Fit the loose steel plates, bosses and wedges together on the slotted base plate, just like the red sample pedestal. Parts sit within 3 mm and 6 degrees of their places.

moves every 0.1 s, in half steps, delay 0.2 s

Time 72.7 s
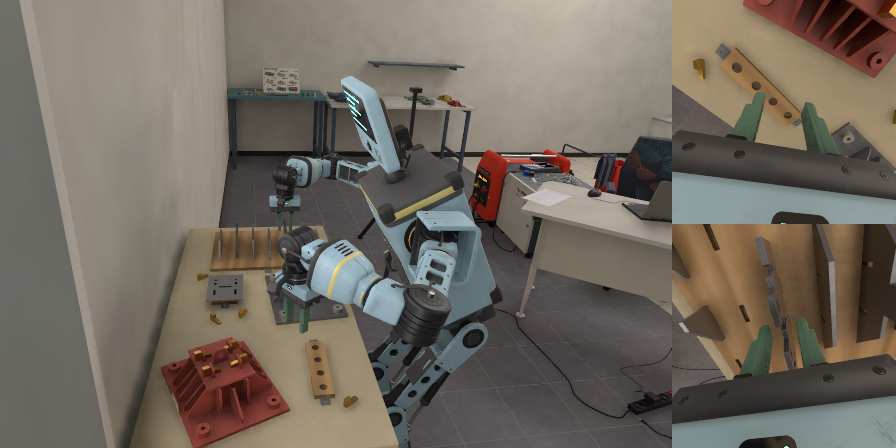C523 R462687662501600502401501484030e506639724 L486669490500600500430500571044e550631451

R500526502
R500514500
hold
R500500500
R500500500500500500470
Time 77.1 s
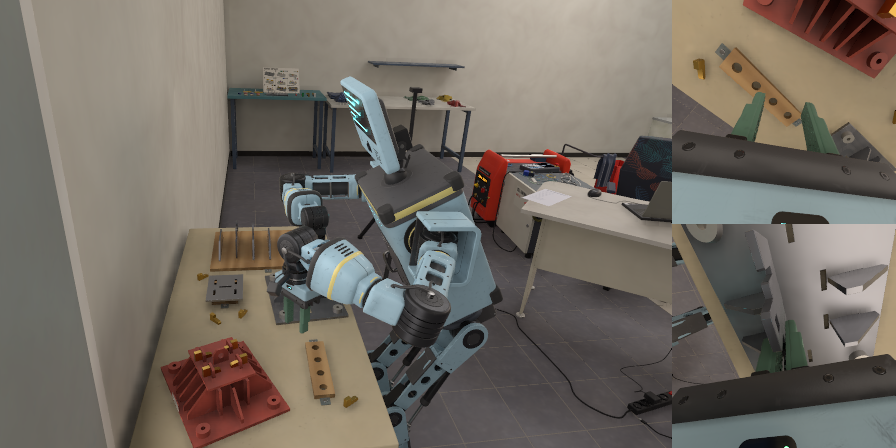C523 R493692582500600501403501474006e469640655 L485669490500600500430500571044e550631451

R502510500
R500510500
R500504500
hold
hold
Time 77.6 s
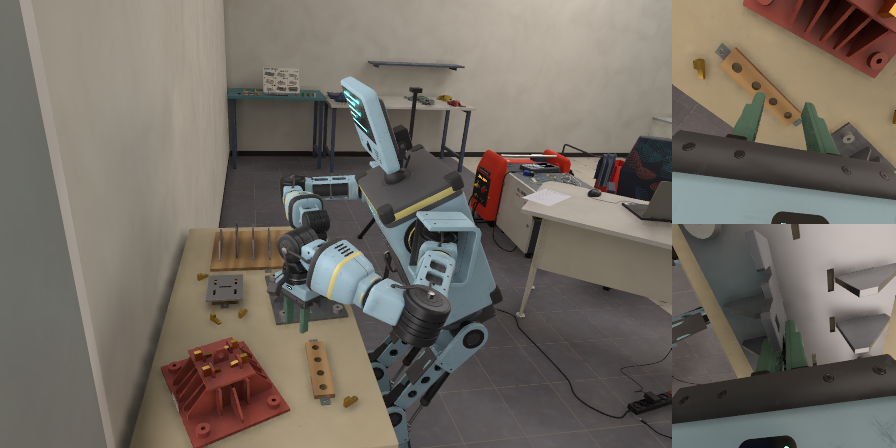C523 R493695582501600501403501474006e469642655 L486669490500600500430500571044e550631451

R500504500500500500516
hold
hold
hold
hold
hold
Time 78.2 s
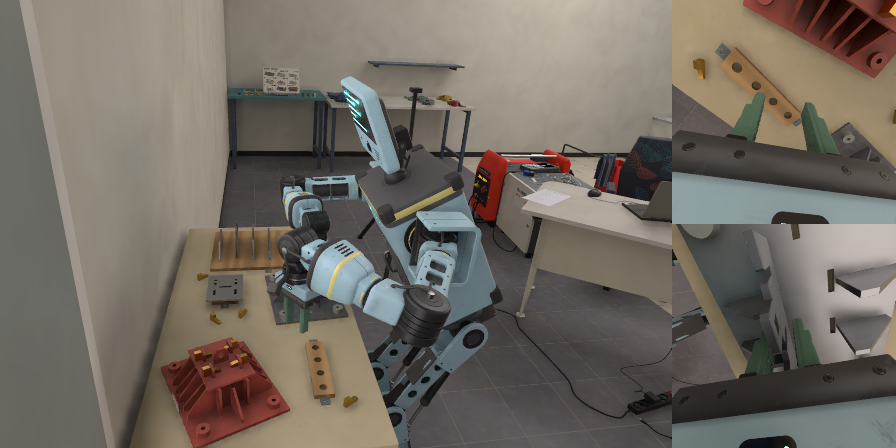C523 R493696582500600501403501474022e469642655 L486669490500600500430500571044e550631451

R500494500
R500468500
R500438500
R497420504
R490418512
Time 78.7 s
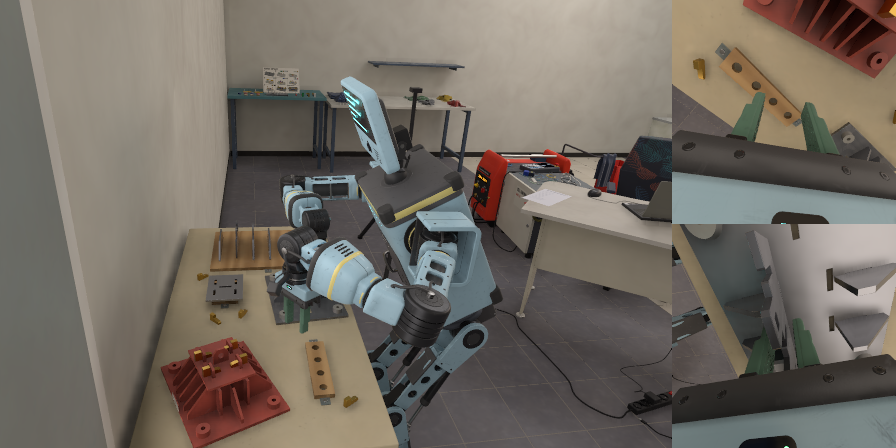C523 R493693582500600501403501474022e469641655 L486669490500600500430500571044e550631451

R468440533500502500500
R448468552
R433486565500502500500
R426494572500504500508
R424498574e518500580
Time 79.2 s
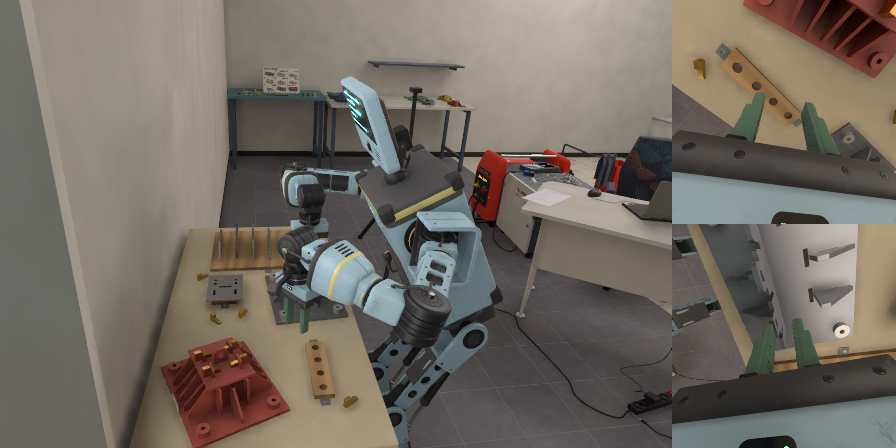C523 R487676589500600501403500475022e469632663 L486669490500600500430500571044e550631451

R424498574500502500500e521496575
R422496573500502500500
R424498574500502500500
R424498574500504502500
R424498574
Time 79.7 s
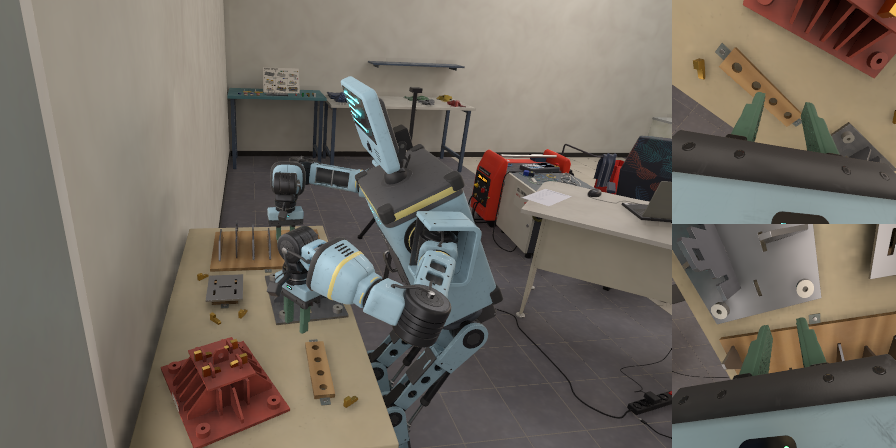C523 R465675609501600500403501478030e474632684 L486669490500600500430500571044e550631451

R424496574500502500500
R424498574500502500500
R424498574
R424496574500504502500
R424496572e510490514
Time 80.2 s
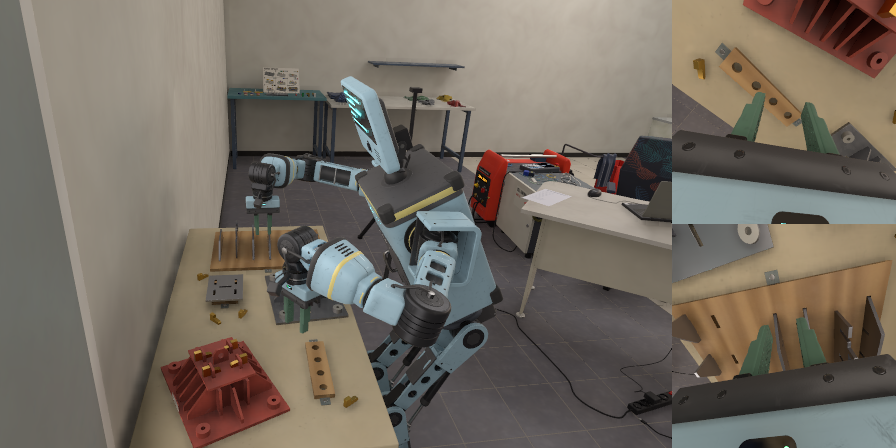C523 R444674629501600500402501480030e480633696 L486669490500600500430500571044e550631451

R424498572500504502500
R431498567
R441502556
R459506537
R476512520
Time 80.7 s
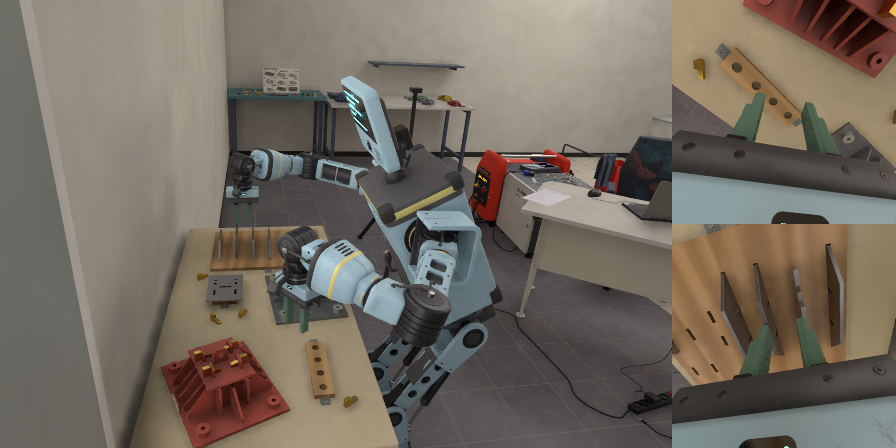C523 R424674649501600500401500483030e481632699 L486669490500600500430500571044e550631451

R490510508
hold
hold
R500500498500502500500
hold
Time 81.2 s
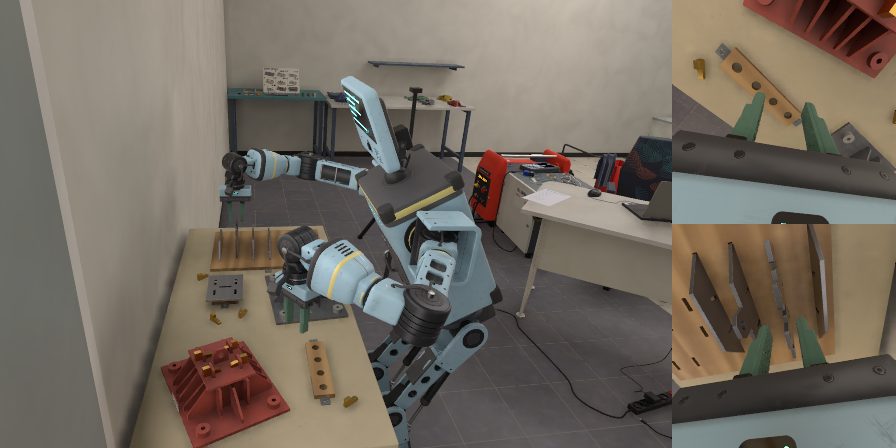C523 R418676655500600500402500483030e481632698 L486669490500600500430500571044e550631451

hold
R500518500502500500500
R500536500
R500550500
R498554500
